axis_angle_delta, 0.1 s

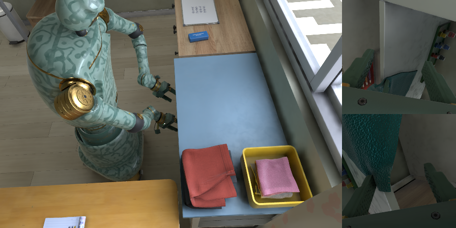R 467 -12 462, 78 -14 -61, -60 8 -79, 72. L 444 136 569, 73 -17 -66, 65 -13 75, 72. Base. Camera 466 -726 1695, -3 55 -83, 100 -4 -6

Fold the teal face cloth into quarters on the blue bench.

right position: -0.1 2.7 0.1; rotation: 0.23 0.85 0.48 0.3; gripper: 7.2
left position: 0.0 0.0 0.0
base: 0.0 0.0 0.0
